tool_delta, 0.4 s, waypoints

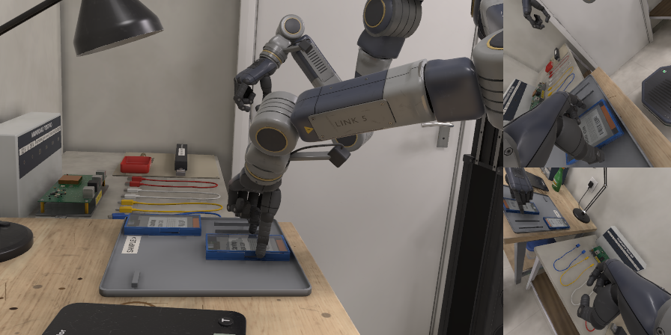R 9 141 1259, 0 100 0, -83 0 -56, 8, tips 18 30 106, 18 63 108, 7 43 74, -10 40 66, -21 39 60. L 26 294 793, -8 100 0, 12 1 -99, 60, tips 15 5 124, 15 -98 125, 7 -43 73, -10 -41 63, -22 -40 58. Base. Camera 1224, 1 22 98, 100 -6 0

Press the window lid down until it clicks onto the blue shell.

R500500500500500500501t500500500i500500500m500500499l500500500 L499500487t500500500i500500500m500500500r500500503l500500501 B500500500
